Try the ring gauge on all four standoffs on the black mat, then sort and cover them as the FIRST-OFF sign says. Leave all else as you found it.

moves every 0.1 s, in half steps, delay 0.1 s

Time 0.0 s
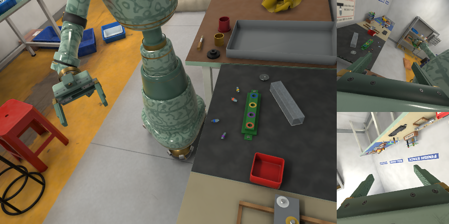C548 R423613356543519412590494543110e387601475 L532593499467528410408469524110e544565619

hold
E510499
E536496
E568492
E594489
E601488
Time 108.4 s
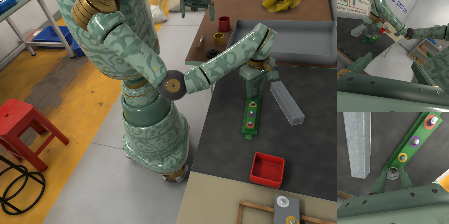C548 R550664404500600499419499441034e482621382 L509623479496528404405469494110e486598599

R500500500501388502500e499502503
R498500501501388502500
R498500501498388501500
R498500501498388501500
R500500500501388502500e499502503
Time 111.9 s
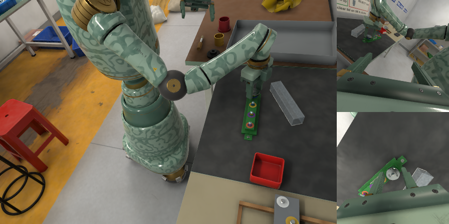C548 R550663405500600499581501559046e482621382 L509623479496528404405469494110e486598599

R499498498500610500500e499502503
R498498501502608499500
R498500501499608498500
R500500500499610498500
R500498500499608498500
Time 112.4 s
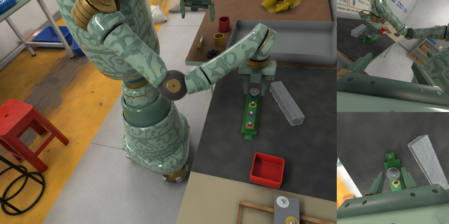C548 R550663404500600499592500461046e482621382 L509623479496528404405469494110e486598599

R500498500500608500500e500502504
R500500500500608500500
R498500501499608498500
R497498499499608498500
R499498498501610497500e498502501
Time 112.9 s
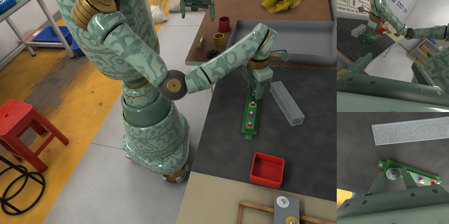C548 R550663405499600499516499401046e482621382 L509623479496528404405469494110e486598599

R500500500501610497500
R498500501499608498500
R498500501500608500500
R500498500502610499500
R500498500499608498500e499502503
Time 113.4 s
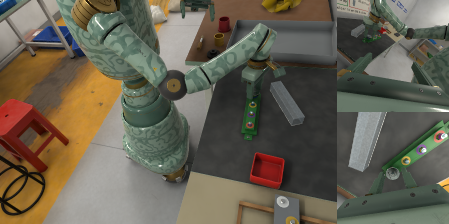C548 R550664404499600499424499435046e482621382 L509623479496528404405469494110e486598599

R500498500499608498500
R498500501499602498500
R499500498500564500500
R500500500500522500500
hold
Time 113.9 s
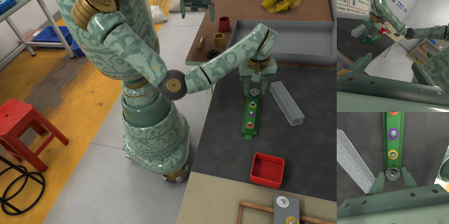C548 R550664404499600499400499509046e482621382 L509623479496528404405469494110e486598599

R498498501
R498498501500500500478
hold
R500500500500490500500
R500500500500452500500
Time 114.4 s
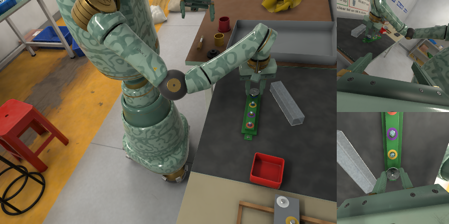C548 R550663404499600499400499509035e482621382 L509623479496528404405469494110e486598599

R500500500500412500500e497504502
R500500500501392502500
R500500500501390502500
R500500500501390502500
R500500500501388502500e498504504
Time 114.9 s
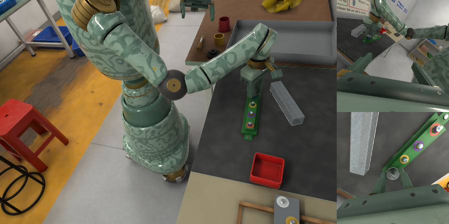C548 R550663404499600499428499430035e482621382 L509623479496528404405469494110e486598599

R498500501501388502500
R498500501501390502500
R498500501501390502500
R498498501501390502500e499502503
R498498501501388502500
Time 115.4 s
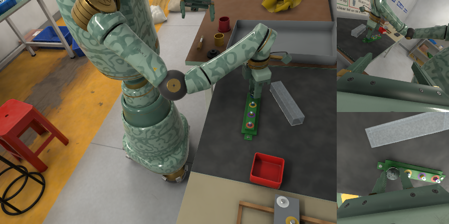C548 R550663404499600499513499401035e482621382 L509623479496528404405469494110e486598599

R498498501501388502500
R498500501501390502500
R498498501501390502500e501502502
R498498501499388503500
R498498501499388503500
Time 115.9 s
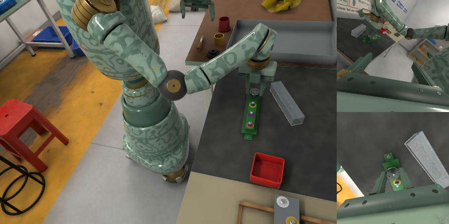C548 R550663404500600499596500471035e482621382 L509623479496528404405469494110e486598599

R497498499501390502500
R497498499501390502500e497502502
R497500499501390502500
R497500499499390503500
R497498499498388501500
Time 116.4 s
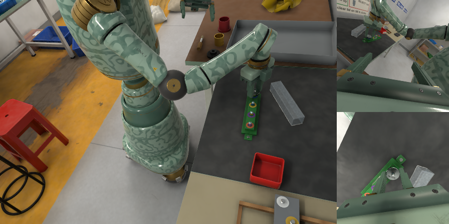C548 R550663405500600499573501568035e482621382 L509623479496528404405469494110e486598599

R497498499501388502500e498502501
R497498499501390502500
R499498498499390503500
R499498498498390501500
R499498498501390502500e499504503
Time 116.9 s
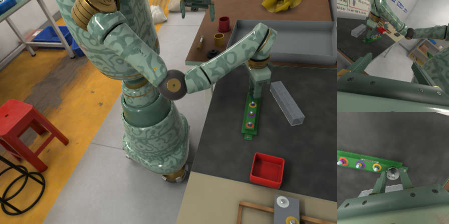C548 R550663405499600499478501598035e482621382 L509623479496528404405469494110e486598599

R499500498501390502500
R499500498500396500512
R499498498500436500500
R500498500500486500500
R500500500500544500500
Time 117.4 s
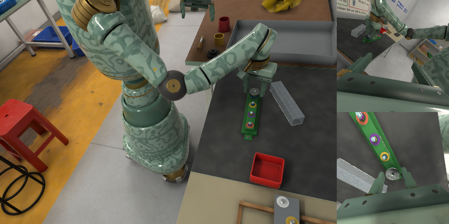C548 R550663404500600499415500553047e482621382 L509623479496528404405469494110e486598599

R498500501499590498500
R498498501499608498500e499502503
R500498500499610498500
R500500500500612500500
R500500500499612498500
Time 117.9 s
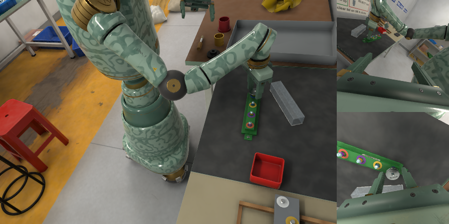C548 R550663404500600499473501596047e482621382 L509623479496528404405469494110e486598599

R500498500499610498500e499502503
R498498501499610498500
R498500501499610498500
R500500500501610497500
R499500498501612497500
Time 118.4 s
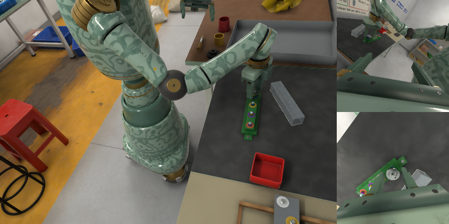C548 R550663405500600499577501564047e482621382 L509623479496528404405469494110e486598599

R497500499500612500500e499502503
R498498501500610500500
R500498500500610500500
R500498500499610498500
R500500500499610498500e499504503
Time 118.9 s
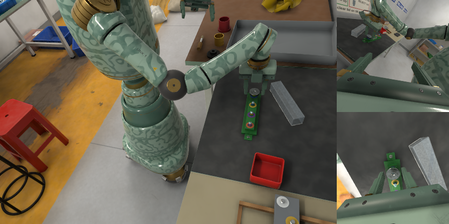C548 R550663404499600499594500466047e482621382 L509623479496528404405469494110e486598599

R500500500499610498500
R498500501500612500500
R498498501501612497500
R499498498501610497500e498502501
R499500498500610500500
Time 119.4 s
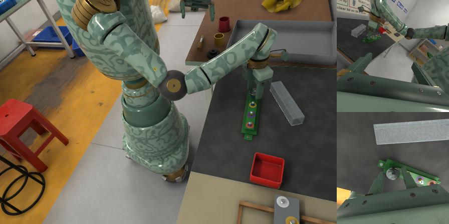C548 R550663404500600499519499402047e482621382 L509623479496528404405469494110e486598599

R498500501500612500500
R498498501499610498500
R500498500499610498500e499502503
R500498500499610498500
R500500500499610498500
